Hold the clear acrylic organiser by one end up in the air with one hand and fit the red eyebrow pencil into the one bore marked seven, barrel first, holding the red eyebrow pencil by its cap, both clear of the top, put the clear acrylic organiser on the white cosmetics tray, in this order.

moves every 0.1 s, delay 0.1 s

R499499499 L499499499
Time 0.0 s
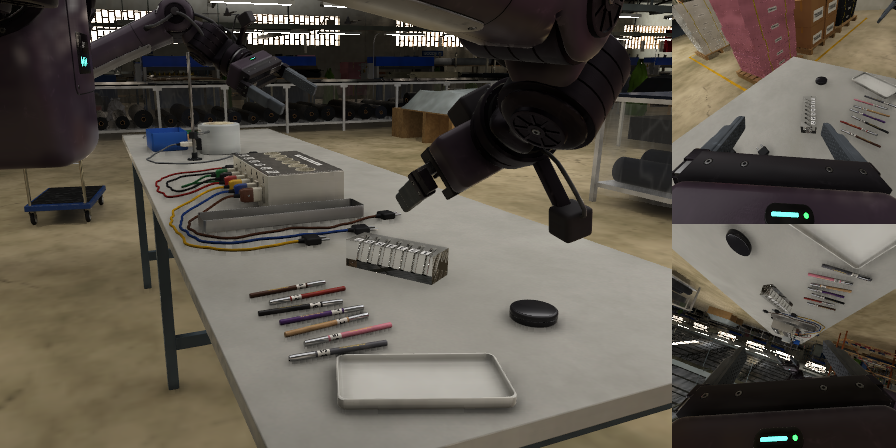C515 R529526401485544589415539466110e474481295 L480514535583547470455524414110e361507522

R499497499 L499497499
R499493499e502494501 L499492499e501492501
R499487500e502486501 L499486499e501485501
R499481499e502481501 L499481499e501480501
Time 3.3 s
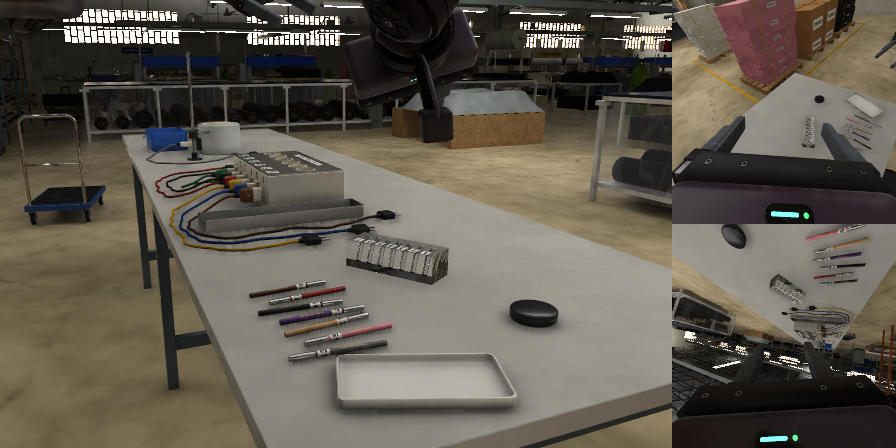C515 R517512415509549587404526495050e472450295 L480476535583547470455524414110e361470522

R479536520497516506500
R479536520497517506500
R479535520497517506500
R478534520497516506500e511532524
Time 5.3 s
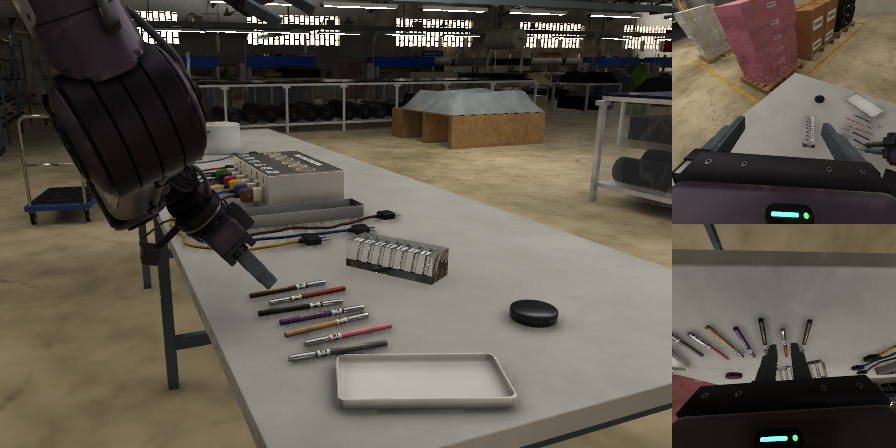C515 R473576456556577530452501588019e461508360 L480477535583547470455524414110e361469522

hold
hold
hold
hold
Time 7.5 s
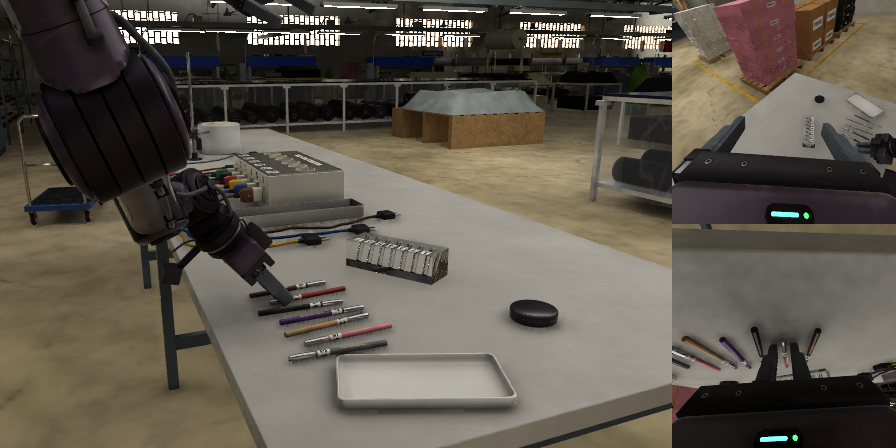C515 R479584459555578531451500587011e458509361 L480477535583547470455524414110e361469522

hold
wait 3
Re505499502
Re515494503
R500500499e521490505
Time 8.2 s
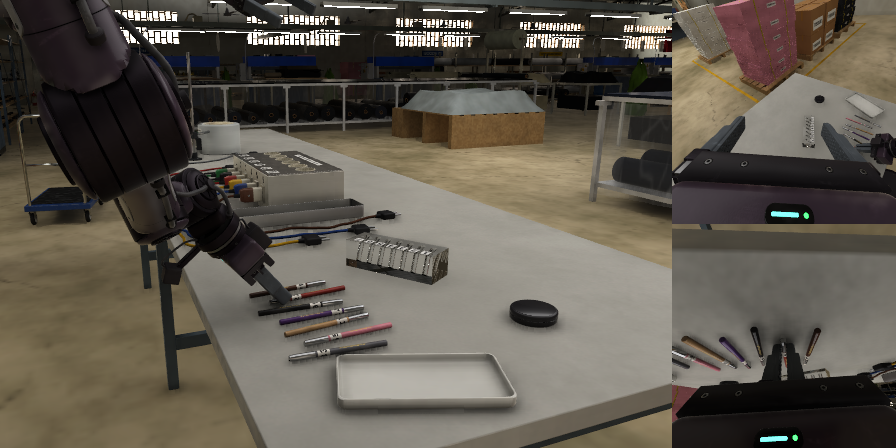C515 R479584459555577531451500587007e459509361 L480477535583547470455524414110e361469522

Re522489506
R499499499500500501500e520489506
Re519489507
R499494499e518488506 L498499499500500500478
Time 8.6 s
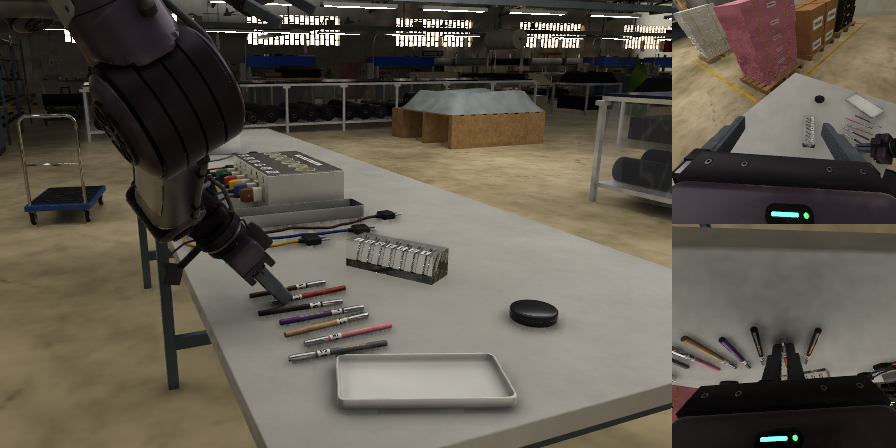C515 R479584459555578531451500587007e469504364 L480477535583547470455524414110e361469522

R500482498e516490500
R503470496502502502500 L499499498
R509464491506505504500
R516463488509507506500 L501503496
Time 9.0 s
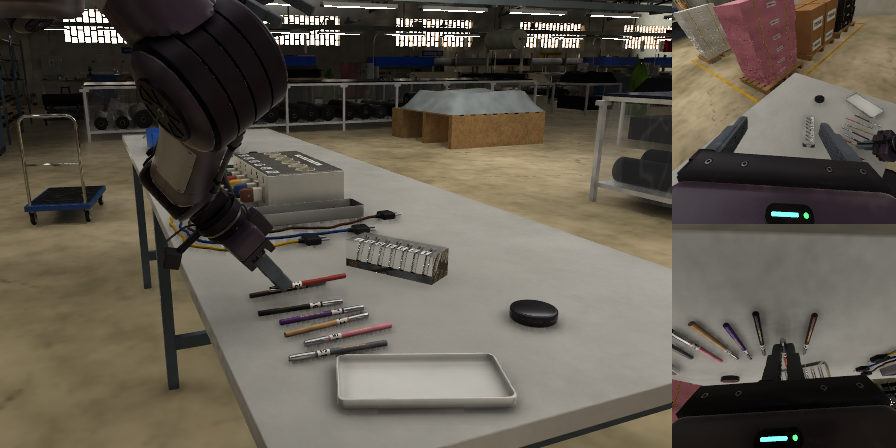C515 R479577459554578531452498588007e476500362 L480477535583547470455524414096e361470522

R519466485511509508500 L504516492500501502500
R520469484512510509500 L507530489499501504500
R521471484513510508500 L510540486499501504500
R522472484513510508500 L512547485499501505500
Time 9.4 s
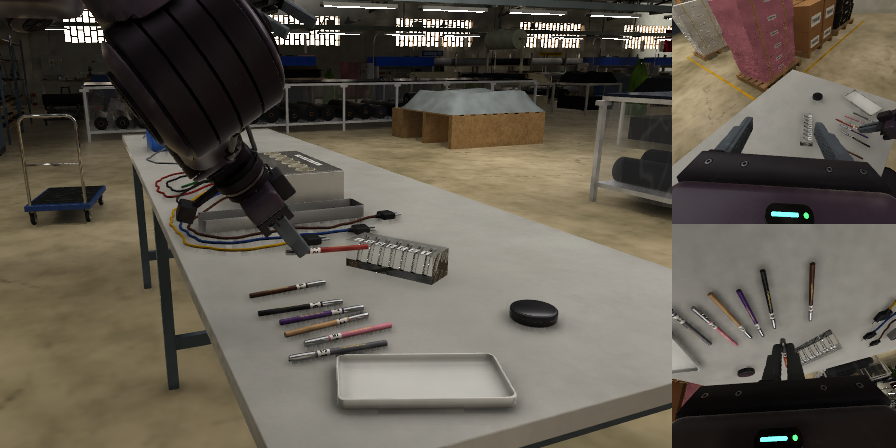C515 R487561453549579537466479591007e476499346 L482484532581549468453522414088e361469522

R522473484512510509500 L512549484499501505500
R521474484512510509500 L512549484499501505500
R521475484512510508500 L512550484499502505500
R522476484512510508500 L512550484499502505500
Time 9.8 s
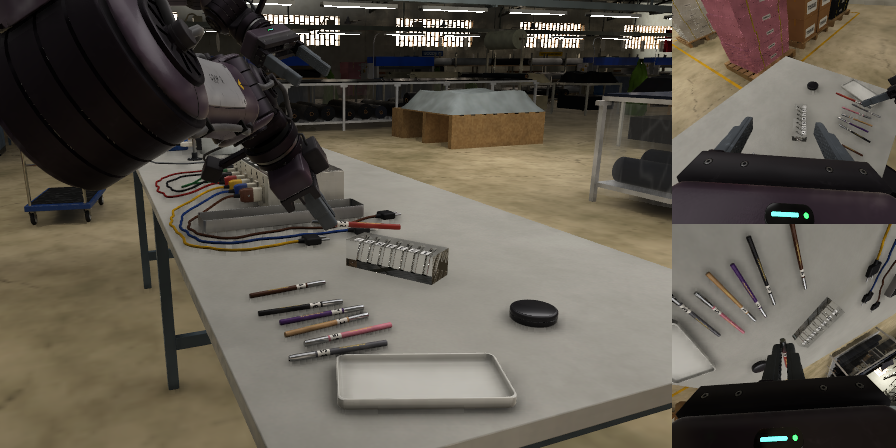C515 R497549446544578544484458589007e466501332 L488506526576555466450516415088e364468525

R522478483512510509500 L511550485499501505500
R522479483513510509500 L511549486499501505500e525508506
R522480484513510508500e481507500 L511550486499501505500e526521499
R522481484512510508500 L511550486499501505500e526529494
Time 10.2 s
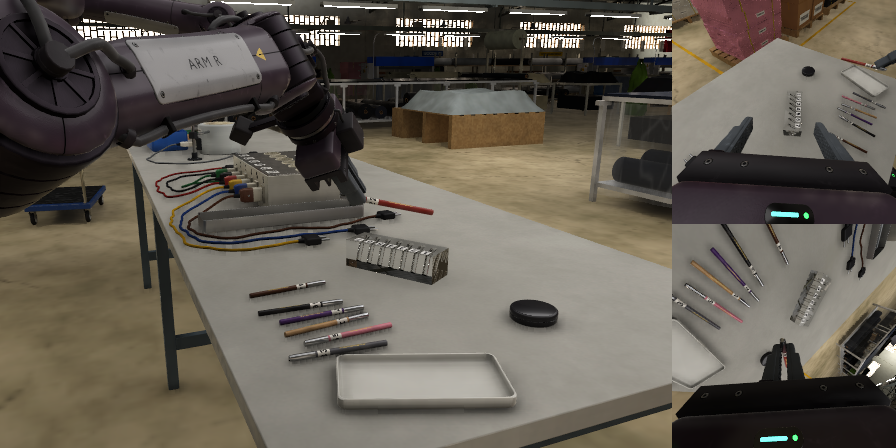C515 R507539440541575552505441581007e455504327 L494529520571560462446510416088e373468529

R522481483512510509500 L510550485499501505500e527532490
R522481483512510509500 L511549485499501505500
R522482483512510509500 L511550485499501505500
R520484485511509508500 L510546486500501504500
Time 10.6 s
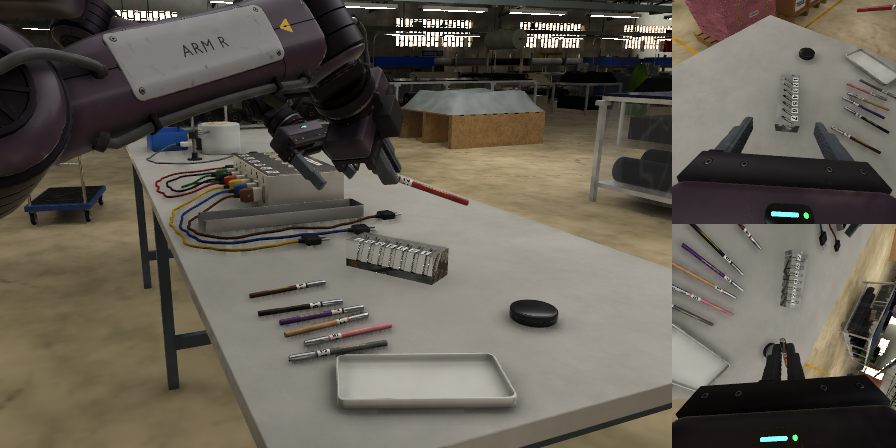C515 R518531433540570559525429566007e450506327 L499552514565564459444504417088e385481525

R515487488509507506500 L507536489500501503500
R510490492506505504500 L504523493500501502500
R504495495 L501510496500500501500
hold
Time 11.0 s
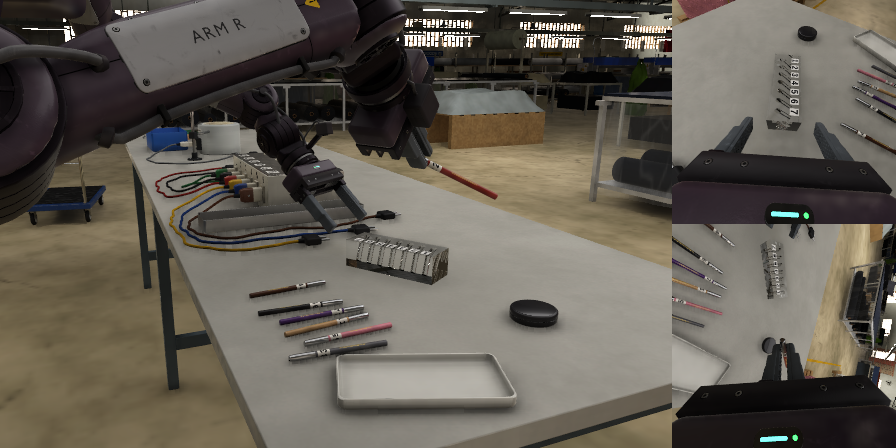C515 R525525428540566564540425552007e450506328 L503569509561567458443500418088e395489521

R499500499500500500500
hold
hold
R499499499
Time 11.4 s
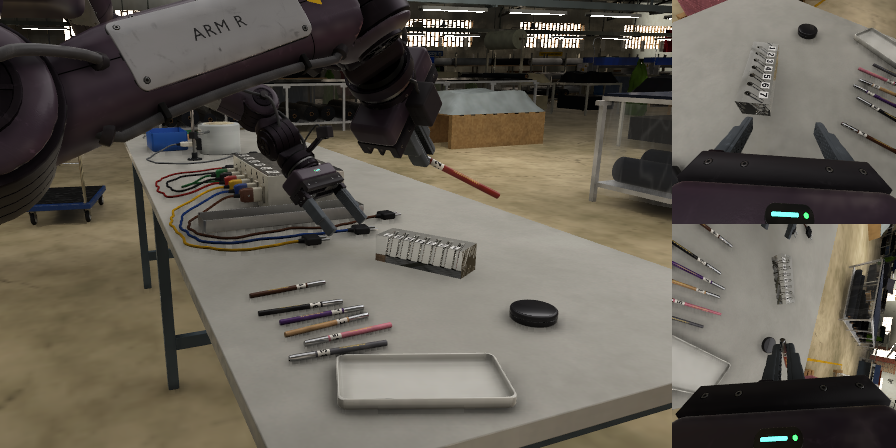C515 R525525428540565564540425552007e451506328 L503569509561567458443500418088e395489521

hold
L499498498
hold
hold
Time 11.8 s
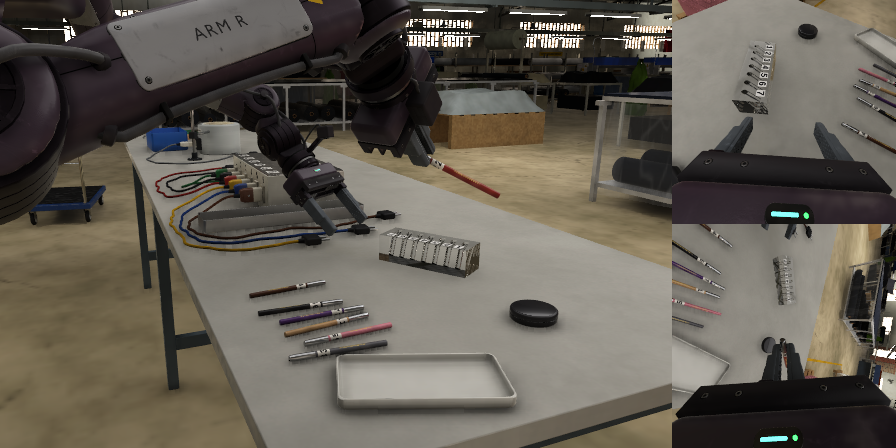C515 R525525428540565564540425552007e451506328 L503569509561567458443500418088e395489521

L508499504
L518499509
L528499514e537497500
L533501515e546493500
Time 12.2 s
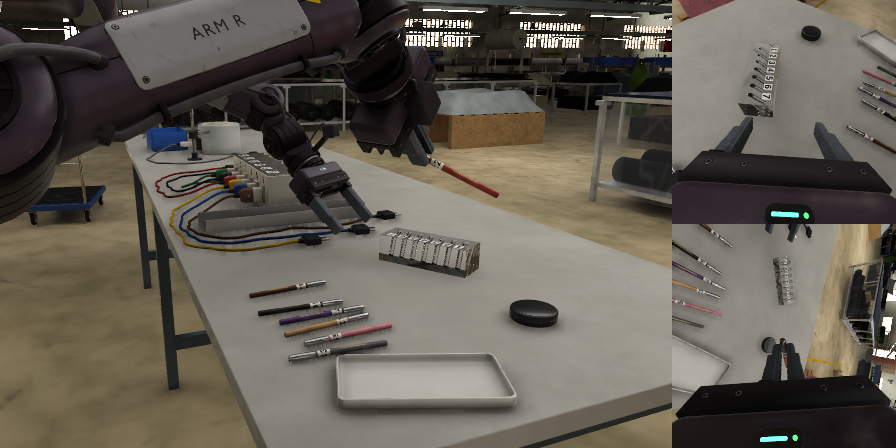C515 R525525428540565564540425552007e451506328 L507569511561567458443500418088e400489520

L532506508e546493496
L527514497e543496490
L522518490e539498486
L518518486e536500484
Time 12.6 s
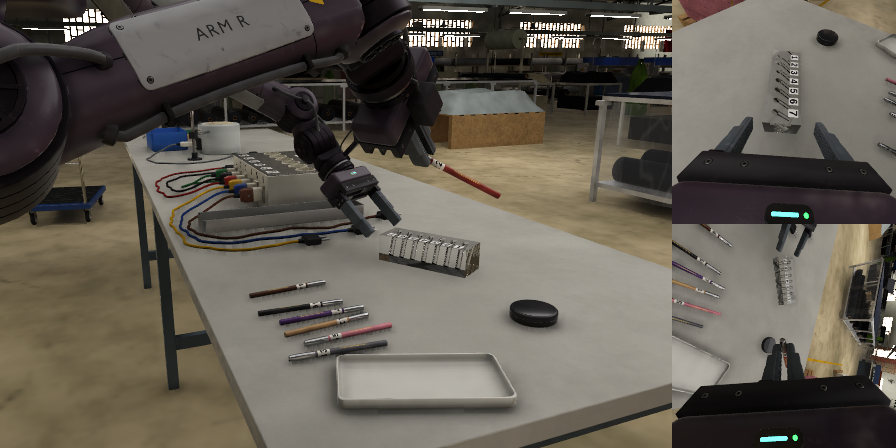C515 R526525428540566564540425552007e451506328 L522573515561567457443500418088e419487519

L514515487e531500484
L510512491e526500485
L505506495e517500490
Le508501495
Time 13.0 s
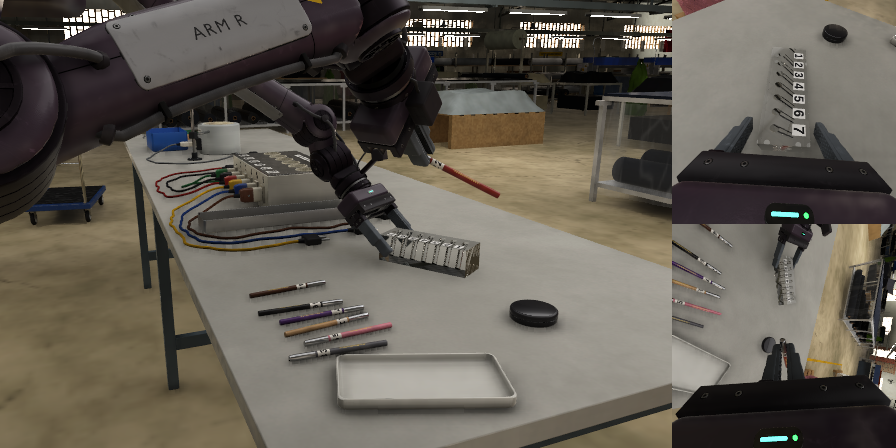C515 R525525428540565564540425552007e450506327 L529580510561567457443500418088e431486513

hold
L498499499500500500460
L498499499500500500460
L499499498500500500460
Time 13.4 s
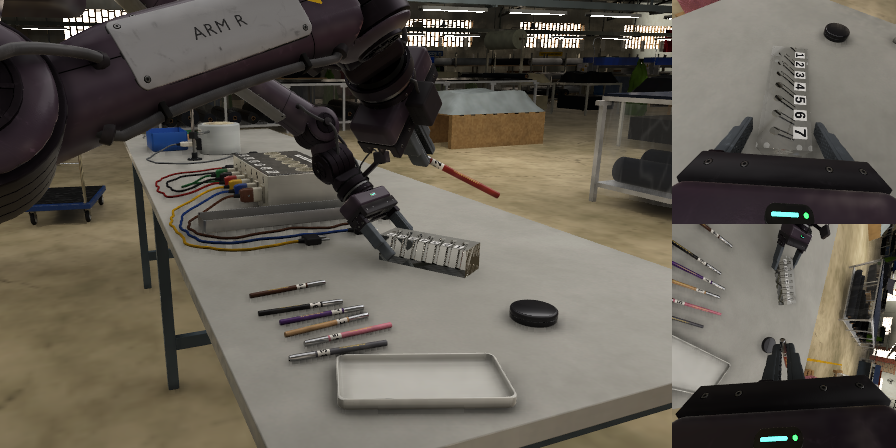C515 R525525428540565564540425552007e450506327 L529581510561567458443500418088e432487512

hold
L499498498500500500460
L498498499500500500460
L498498499500500500490
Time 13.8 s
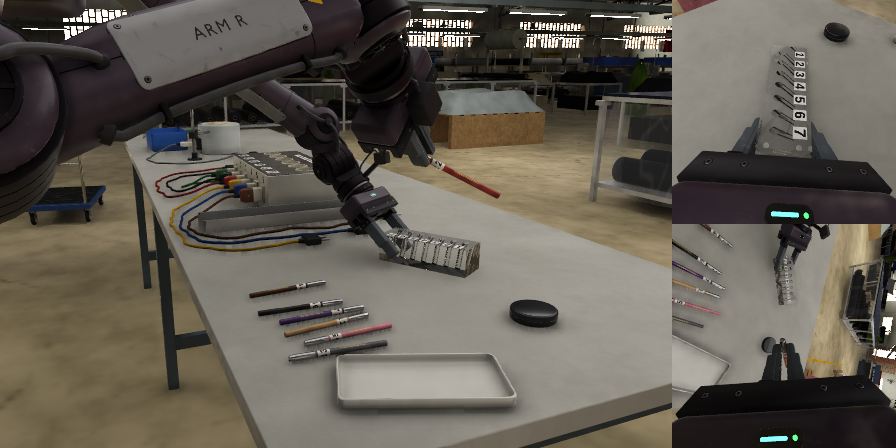C515 R525525428540565564540425552007e450506327 L529581510561567458443500418060e433487511

L498498499500500500490
L498498499500500500490
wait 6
L497497499
hold
L497497499
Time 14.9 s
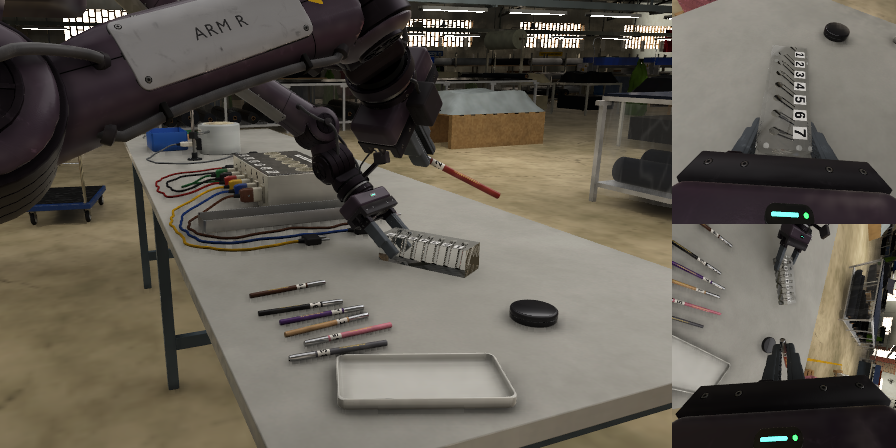C515 R525525428540565564540425552007e450506327 L529581510561567458443500418060e432487512

hold
hold
R500497498503503503500 L498487498
R501495497506506506500 L499475497
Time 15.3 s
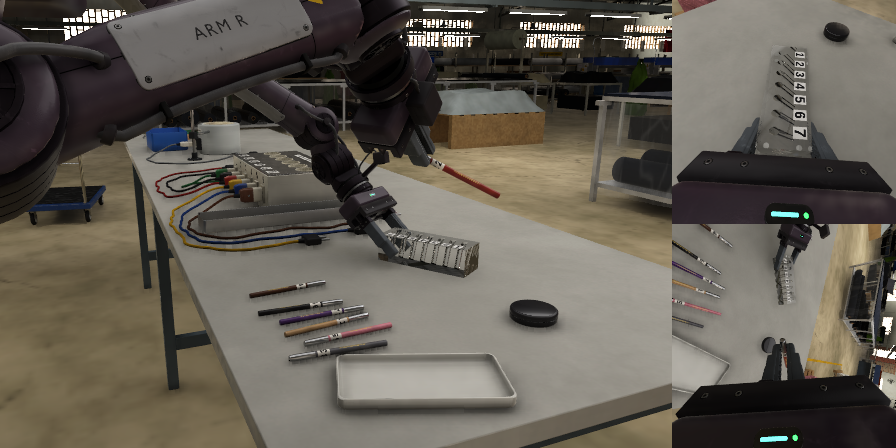C515 R525525428540565564541425551007e450506327 L529581510560568458443500418060e432487512

R501494497507507507500 L504463494500502498500
R501493498507508508500 L507459488501505496500
R502492497508509509500 L515465478502510494500
R503493496509510510500 L522476469503514493500
